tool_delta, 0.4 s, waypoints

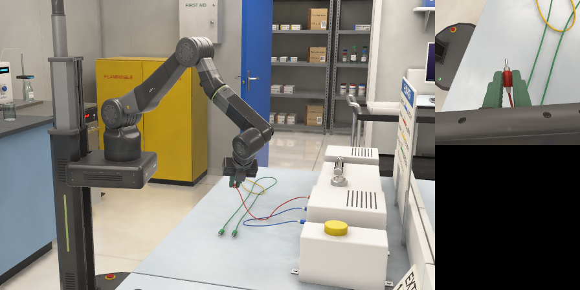R 62 518 1660, -15 77 61, 99 9 12, 12. Base. Camera 598, 0 22 97, 100 -1 0

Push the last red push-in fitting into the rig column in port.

R518548494474506545488
